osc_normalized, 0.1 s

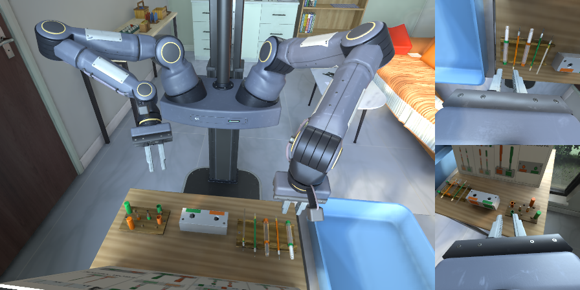R 460 -142 899, 73 29 -62, 37 -93 0, 22. L 558 223 889, -17 0 -99, -1 -100 0, 22. Base. Camera 968 84 1401, -78 -8 -62, -11 99 0

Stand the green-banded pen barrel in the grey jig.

[0.000, 0.000, 0.000, 0.000, 0.000, 0.000, 0.59, 0.011, 0.000, -0.010, 0.000, 0.000, 0.000, 0.59, 0.000, 0.000, 0.000]
